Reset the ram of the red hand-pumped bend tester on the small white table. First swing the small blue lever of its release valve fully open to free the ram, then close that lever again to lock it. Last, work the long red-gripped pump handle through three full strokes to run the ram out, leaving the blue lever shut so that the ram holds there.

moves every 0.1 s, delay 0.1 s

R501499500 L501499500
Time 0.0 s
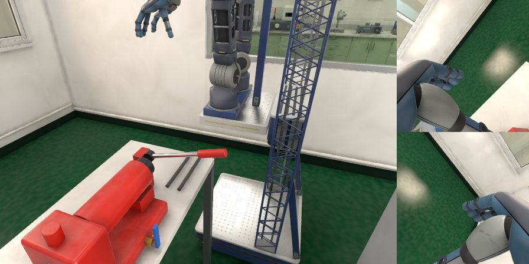C530 R452542584500600500407500537080t513490603i518589604m503590605r489590602e557493593 L465528455500600500593500463081t513510603i518411604m503411605r489410602e521495515

Lm500501500
Li498500500m500516499r500509501
Li496500500m500537488r500536496
Li496500500m501548468r502554473
Li497500500m502538463r502546457
Lm502518471r503524461
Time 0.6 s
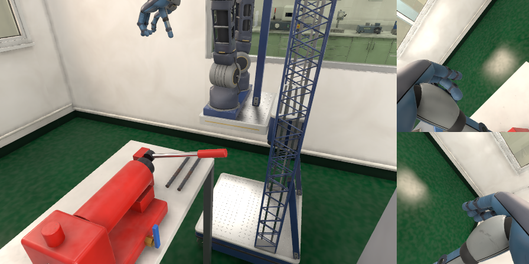C530 R452542584500600500407500537080t513490603i518589604m503590605r489590602e557493593 L465528455500600500593500463063t513510603i514411604m504459579r491462580e521495515

hold
Lm500502494r500501493
Lt500499500i500501500m500500496r500499495
L501504497500496500500t500489501i499511501
L499512492501489500500t500488501i500513501
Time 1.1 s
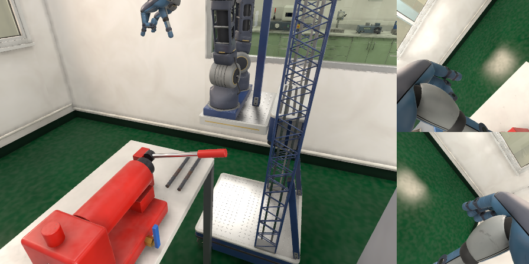C530 R452542584500600500407500537080t513490603i518589604m503590605r489590602e557493593 L465529455500600500593500464059t513510603i513412604m505464564r492467557e521495515

L497518484502482499500t500485501i500515501
L497520477502476499500t500487500i500513500
L498520472502473499500t500487500i500513500
L500519470503472499500t500487500i500512500
L501518469503472500500t500498500i500501500
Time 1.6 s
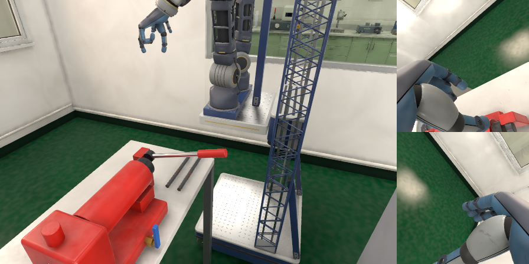C530 R452542584500600500407500537080t513490603i518589604m503590605r489590602e557493593 L464539443501600504600499504028t513489605i513434605m505463563r492466556e521495514

L501516469502472500500t501490499i501510499m500500498r500500498
L502516469502472500500t500498500i500503500m500500499r500500499
L503517468502472501500t500497500
L503516468502472501500t500496499i500504499m500500501r500500501
L503516469502472501500t501482496i502518495m500500499r500500499
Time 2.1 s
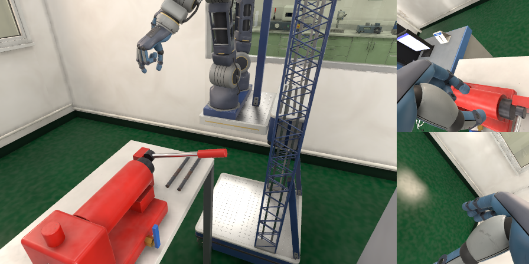C530 R452542584500600500407500537080t513490603i518589604m503590605r489590602e557493593 L464549426497600509583497555018t513482604i513441605m505463562r492466555e518496509

L503517469502472502500t499500500i499500500m500500501r500500501
L504518470502472502500t500491498i500507498m500500499r500500499
L504518470502472502500t499508502i498489503m500500501r500500501
L504519471502472502500
L504521471501472503500
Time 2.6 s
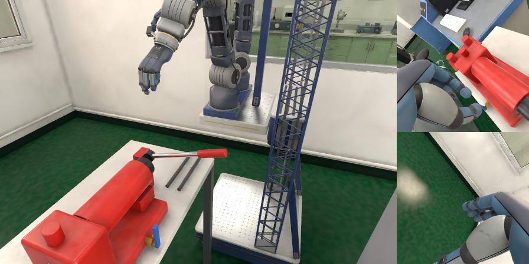C530 R452542584500600500407500537080t513490603i518589604m503590605r489590602e557493593 L465559409488599510543496590008t513475603i513446604m505463562r492466555e511500503

L504522472501472503500i500497500
L504523473501472503500
L503524473501472503500
L503525474500471503500
L504526475500471502500
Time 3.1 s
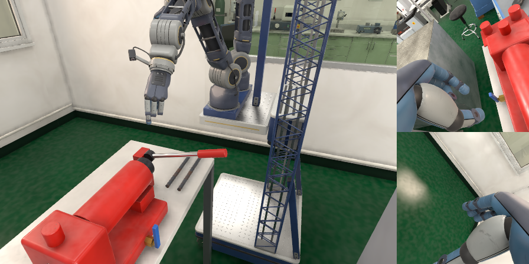C530 R452542584500600500407500537080t513490603i518589604m503590605r489590602e557493593 L466572393479598504491494599016t512480605i513441605m505463562r492466555e497507495

L503527476500472503500
L503529476499472503500
L503531477499472503500
L503533479499472503500
L503535480498472503500
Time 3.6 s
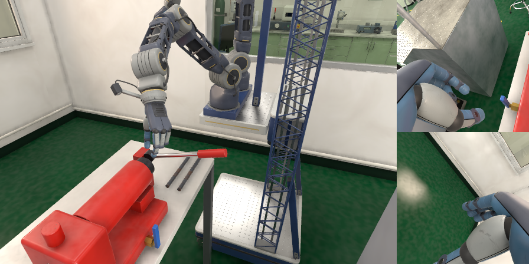C530 R452542584500600500407500537080t513490603i518589604m503590605r489590602e557493593 L467589379476597491442493581016t512480605i513441605m505463562r492466555e478524486

L502537481498472502500
L502534483498475502500
L502527487498480502500
L502516493499488501500
L502506498500495501500
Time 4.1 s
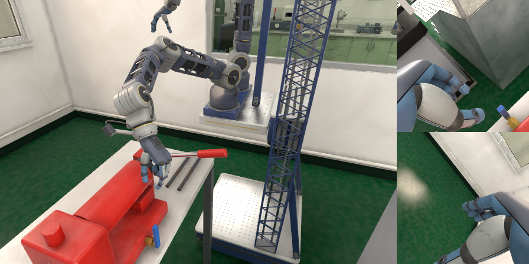C530 R452542584500600500407500537080t513490603i518589604m503590605r489590602e557493593 L468607370480595477412493548016t512480605i513441605m505463562r492466555e467548476

hold
hold
L501499500
hold
L501502499500499500500
L501512496499492500500
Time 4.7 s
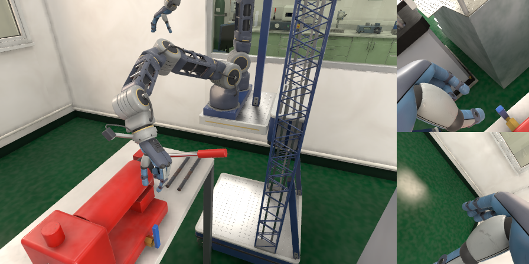C530 R452542584500600500407500537080t513490603i518589604m503590605r489590602e557493593 L468608370480595477411492545016t512480605i513441605m505463562r492466555e467551474

L501524492498486501500
L500537488498484501500
L500546488499484501500
L501546491
L501539495500497500500
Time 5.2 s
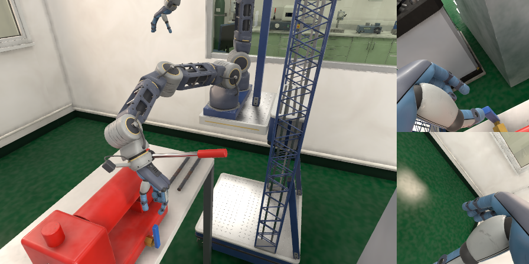C530 R452542584500600500407500537080t513490603i518589604m503590605r489590602e557493593 L468626364486594470403492522016t512480605i513441605m505463562r492466555e470568465

L500531498
L501525500
L502517500
L501511500
hold
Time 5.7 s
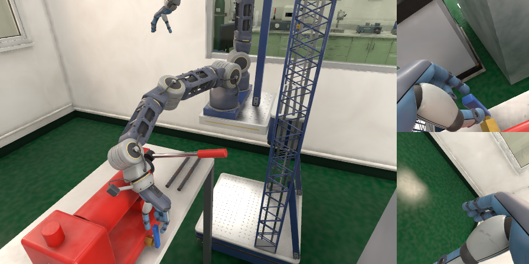C530 R452542584500600500407500537080t513490603i518589604m503590605r489590602e557493593 L468642363486594470403492521016t512480605i513441605m505463562r492466555e472580462

L501500500
hold
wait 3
L501498501
hold
L501498500
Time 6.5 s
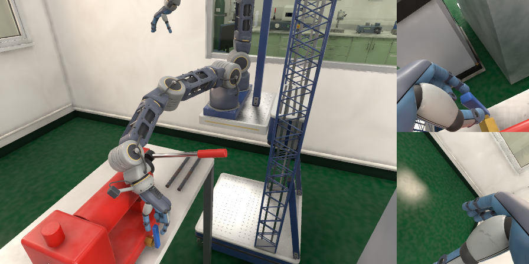C530 R452542584500600500407500537080t513490603i518589604m503590605r489590602e557493593 L468642364486594470403492521016t512480605i513441605m505463562r492466555e472580462

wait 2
Lt500498500i500501500
L501500501t500494500i500504500
Lt500494500
Lt500495500i500505500
Lt500495500i500505500
